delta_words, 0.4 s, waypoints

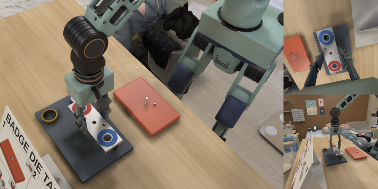R -77 653 419, 1 100 -1, -76 0 -65, 55. Camera 751, 6 78 62, 100 -8 0

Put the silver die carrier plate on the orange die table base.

R right 118 away 99 tipaway 1 cw 1 close 10
